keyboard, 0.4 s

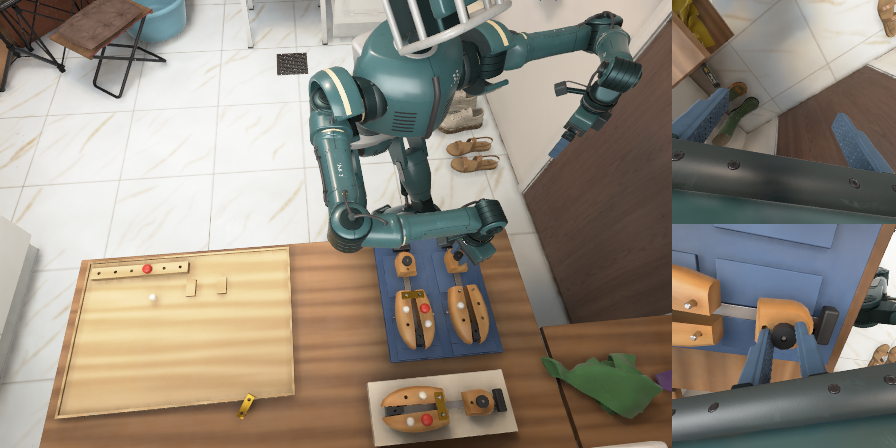R 336 922 395, 0 100 0, -46 0 89, 24. L 607 774 659, 0 100 0, 67 0 75, 110. Base. Camera 1756, 1 89 46, 100 -2 0

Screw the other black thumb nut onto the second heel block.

R> z14
